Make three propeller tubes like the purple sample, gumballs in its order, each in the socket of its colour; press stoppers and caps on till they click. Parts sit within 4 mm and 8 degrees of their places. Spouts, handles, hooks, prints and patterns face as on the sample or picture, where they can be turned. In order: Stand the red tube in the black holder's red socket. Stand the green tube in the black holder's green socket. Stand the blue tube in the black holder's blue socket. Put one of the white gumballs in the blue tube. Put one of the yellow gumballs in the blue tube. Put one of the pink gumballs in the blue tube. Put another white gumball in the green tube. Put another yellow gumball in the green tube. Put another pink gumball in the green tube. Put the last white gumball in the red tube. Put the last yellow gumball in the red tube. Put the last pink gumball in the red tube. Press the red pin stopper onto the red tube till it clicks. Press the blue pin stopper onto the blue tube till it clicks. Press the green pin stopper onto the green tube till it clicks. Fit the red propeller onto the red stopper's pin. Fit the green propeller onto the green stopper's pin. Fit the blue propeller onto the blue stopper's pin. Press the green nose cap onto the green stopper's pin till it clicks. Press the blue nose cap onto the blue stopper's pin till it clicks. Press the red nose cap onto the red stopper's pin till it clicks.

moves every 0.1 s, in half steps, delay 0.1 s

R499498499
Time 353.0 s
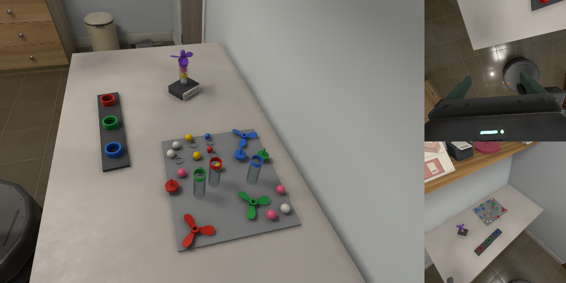C546 R352574478500600500513500401110e288496414

B502498499
B508495498
B516489496
B525483493
B532478490
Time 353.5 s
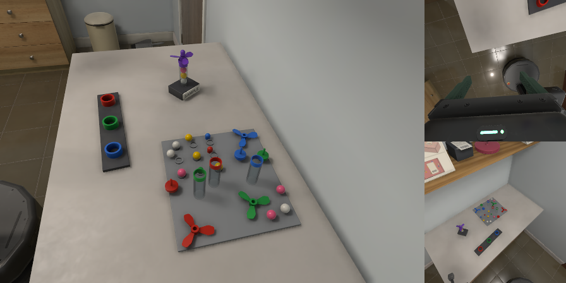C546 R360574473500600500512500401110e295496409

B539474489
B544470487
B548466486
B552463485
B555461484
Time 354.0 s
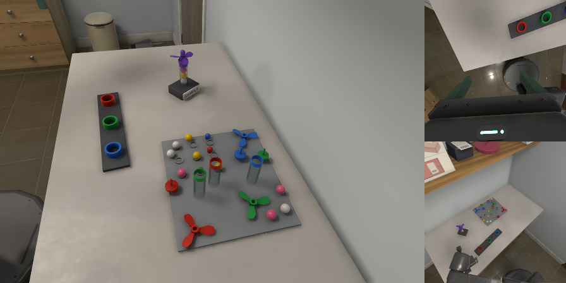C546 R391574453500600500507500400110e323496393

B556461483
B556461483
B555462484
B553463485
R497498497 B549465485
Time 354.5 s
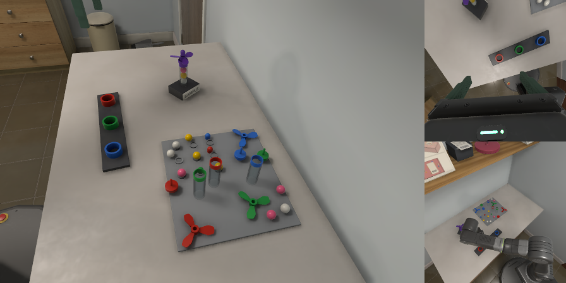C546 R429574427500600500501500400110e357497371

B545468486
B540473488
B534477491
B526482492
B518487494
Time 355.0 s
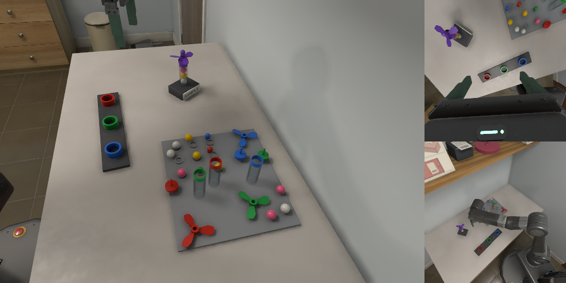C546 R453574407500600500496500400110e378496354

B511493497
hold
hold
hold
hold
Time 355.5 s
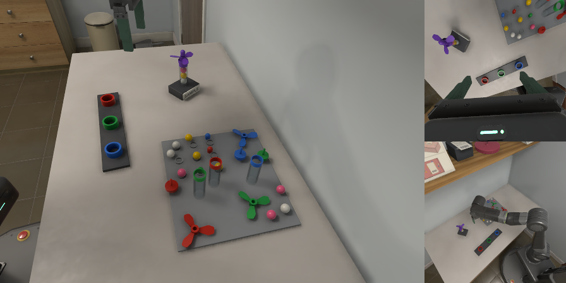C546 R455574405500600500496500400110e381496352

hold
hold
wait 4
R496496496
hold
hold
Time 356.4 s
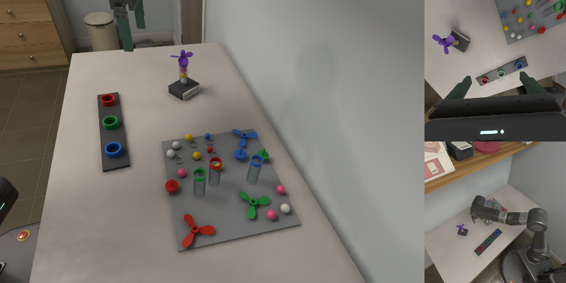C546 R455574404500600500496500400110e381496352

hold
R506506489
R519516476
R538530455
R552540439500500500460
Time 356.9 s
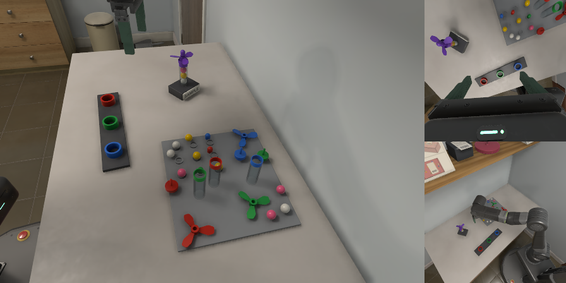C546 R458576401500600500496500400110e384497351

R562544426500500500460
R565544423500500500460
R565542421
R567540419501500499460
R568540421501500499470
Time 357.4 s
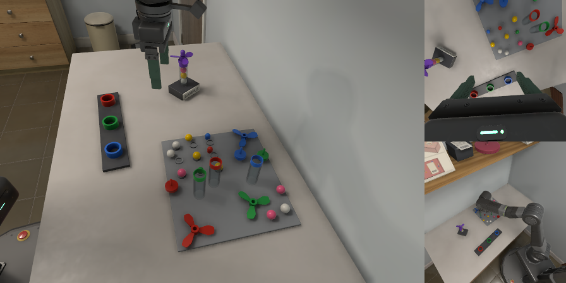C546 R476588381499600500496500400074e396501348

R568540421
R568542421499500499500
R565544421
R562546423
R559550429
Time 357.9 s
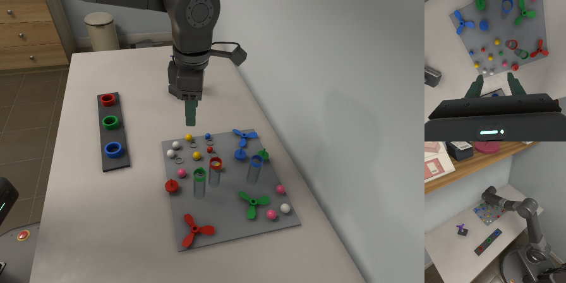C546 R495601360500600500496500400054e412510343

R551552440
R538550455
R520538472
R507524487
R501510496
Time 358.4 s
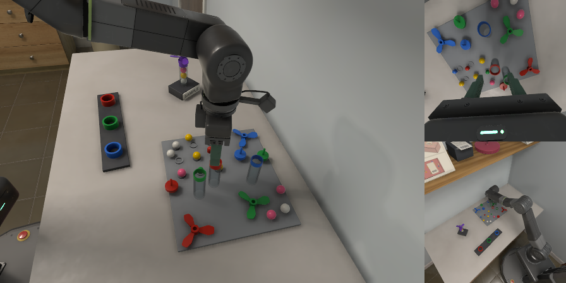C546 R505613348500600500496500400054e421517340

hold
R499498499
hold
hold
R500504503
R501512504
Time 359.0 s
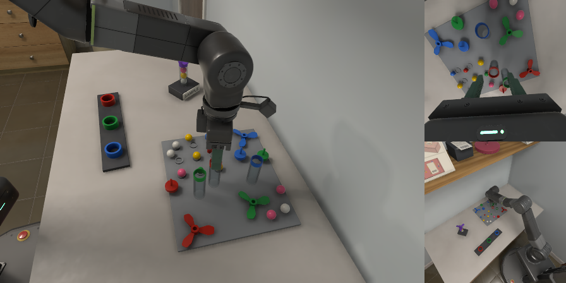C546 R506615348500600500496500400054e422518340

R501518501
R500520500
R499528499
R497536500
R497532500
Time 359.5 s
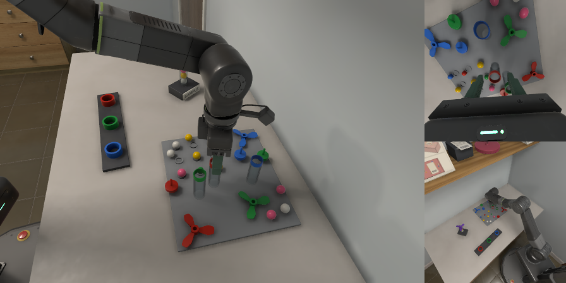C546 R506622349500600500496500400054e424520341

R497522500
R497512497
R499508499
R499502499
hold
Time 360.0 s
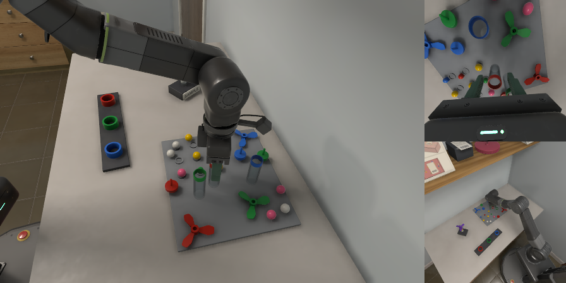C546 R506626349500600500496500400054e425522341

R499498499500500500471
hold
hold
hold
hold
hold
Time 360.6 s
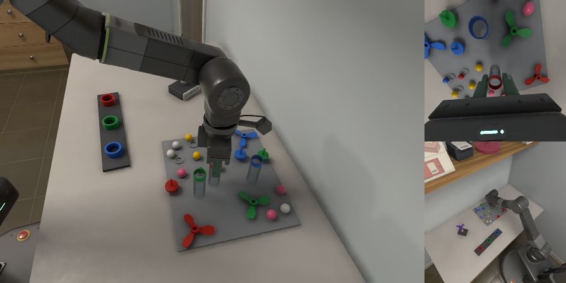C546 R506626349500600500496500400028e426522341

R497496500
R496484501500500500496
R490468504
R470456523
R448452544
R429458562
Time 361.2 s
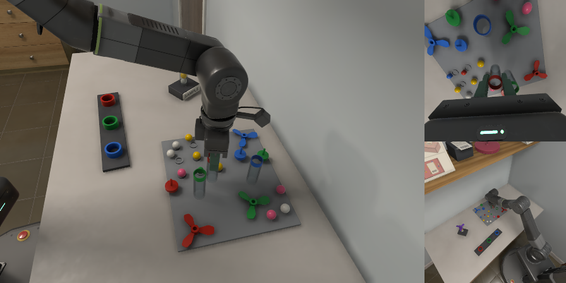C546 R502619352500600500496500400028e419516343

R419468569
R417476572
R415480573
R414486572
R414488572
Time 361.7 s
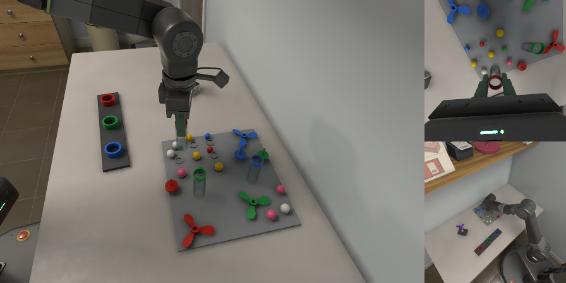C546 R483612370500600500496500400028e405507348

R415490573
R414492575
R414496575
R414496572
R414498572
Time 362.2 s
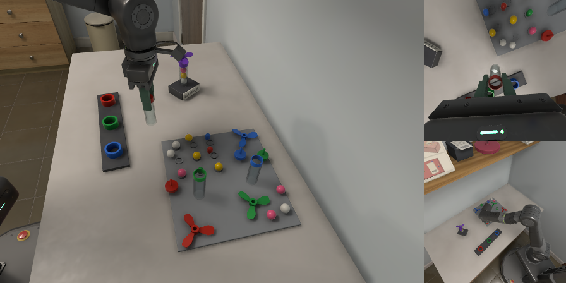C546 R457611392500600500496500400028e388500355

R415500573
R415504573
R414506572
R414508572
R418512571
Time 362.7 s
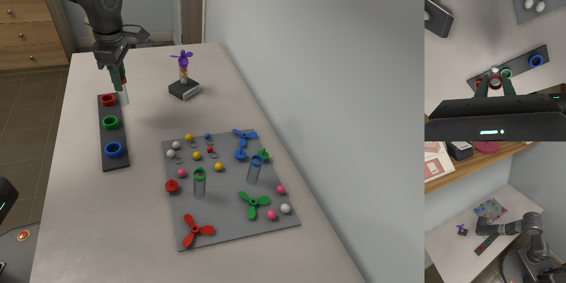C546 R436612410500600500496500400028e379499361

R431516561
R444518548
R463518530
R478516515
R491508505
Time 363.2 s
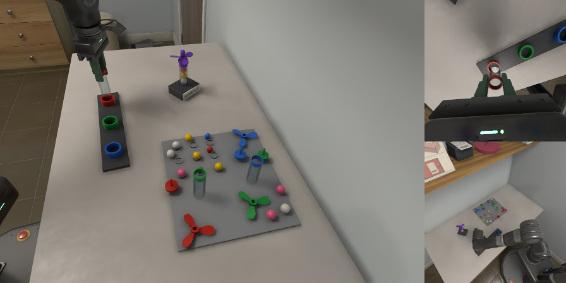C546 R419617426500600500496500400028e373501369

hold
hold
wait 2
R501506499
R501514499
R501518499
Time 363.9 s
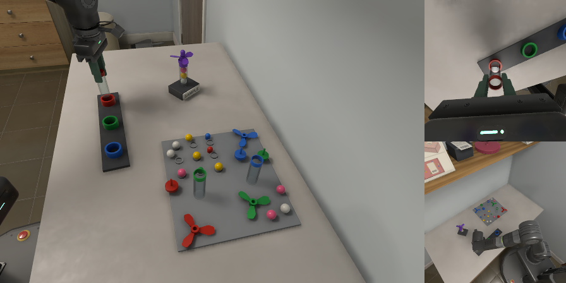C546 R418618426500600500496500400028e373502370

R500518497
R500518497
R500520497
R499516499
R499510499
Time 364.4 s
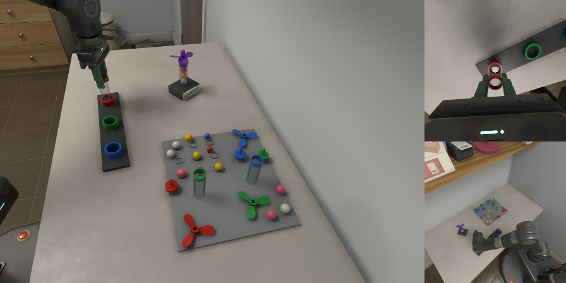C546 R419624426500600500496500400028e375504373

R499504499
hold
hold
R499498499500500500515
hold
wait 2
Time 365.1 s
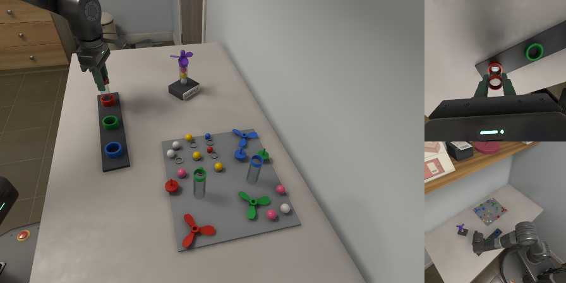C546 R419625426500600500496500400036e375504373

hold
hold
R501496499
R501484499
R500470497
R503456492
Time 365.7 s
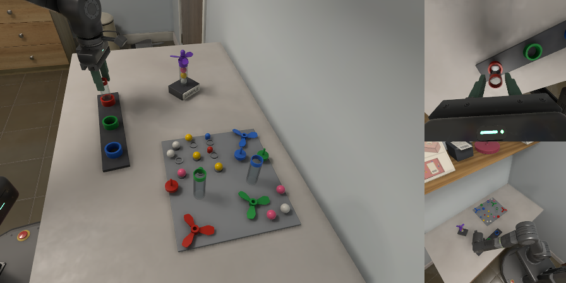C546 R419622426500600500496500400043e374503371

R512450483
R533458462
R553470440
R567480425
R569484419
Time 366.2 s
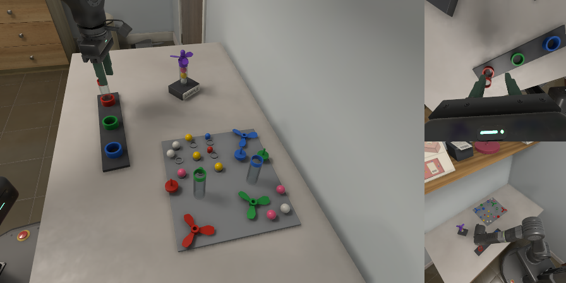C546 R429612415500600500496500400043e376499362

R572488417
R572492417
R572494417
R572494417
R572496417
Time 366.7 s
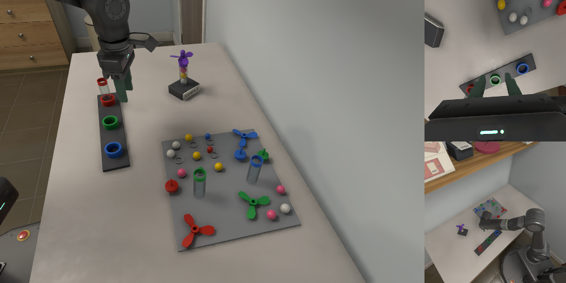C546 R447610395500600500496500400043e383498355

R572498417
R572500417
R571500418
R571502418
R572504417
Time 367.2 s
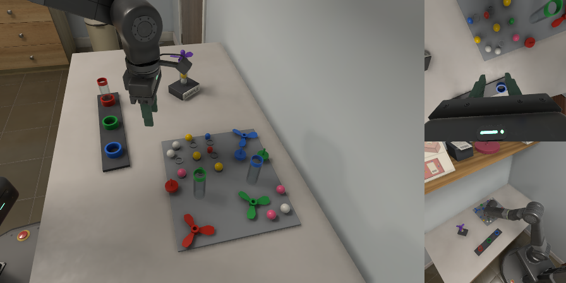C546 R467610372500600500496500400043e394500347

R572506417
R571508418
R569510419
R567512422
R556516432
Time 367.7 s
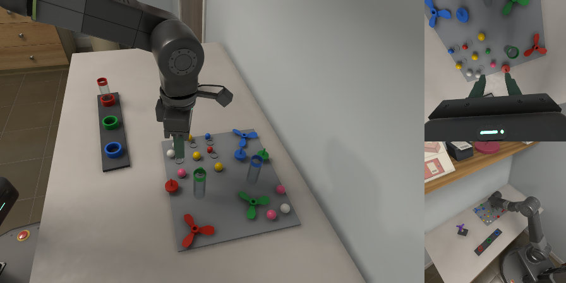C546 R489613348499600500496500400043e410508339

R545518446
R530516465
R516514479
R506508492
hold
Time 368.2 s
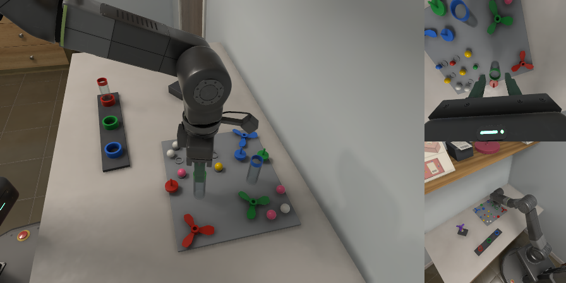C546 R497617340500600500496500400043e417512336

hold
R497498500
hold
hold
R497498500
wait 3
R497510500
R497522500
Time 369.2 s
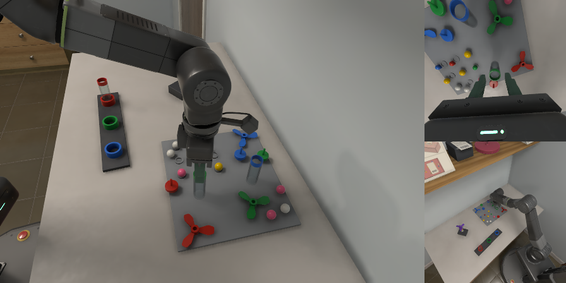C546 R497617340500600500496500400043e417512336

R499526501
R497524500
R497520500
R499516499
R499510499
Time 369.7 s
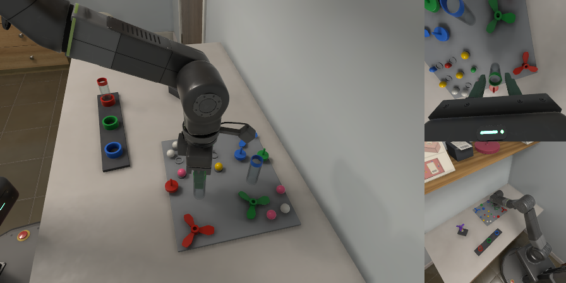C546 R497624340500600500496500400043e420515337

R499504499
hold
R499500499501500499483
hold
R497498500
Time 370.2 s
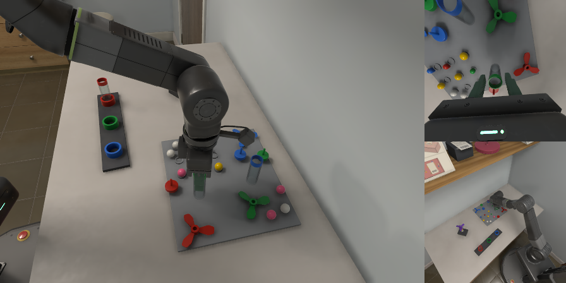C546 R497626340500600500496500400043e420515337

hold
R497496500500500500496
R497484500
R493468504
R471454522
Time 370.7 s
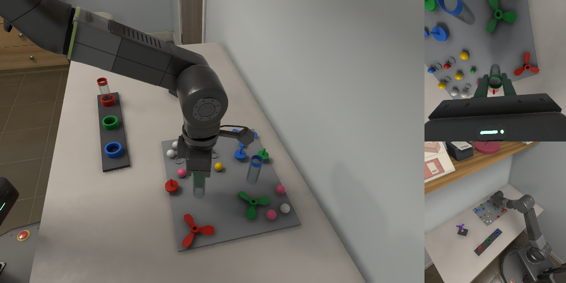C546 R497624340500600500496500400029e419514337

R448448541
R431454558
R421466565
R415476571
R414482572
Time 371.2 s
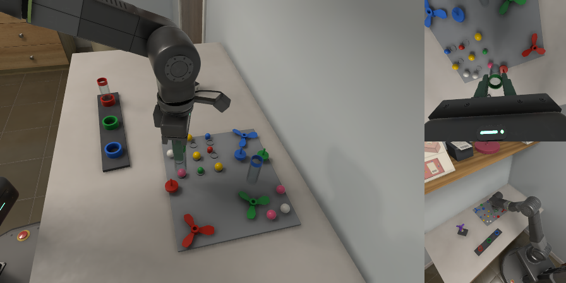C546 R483613352501600500496500400029e405504340

R414488572
R414492572
R414494572
R414496572
R412500570
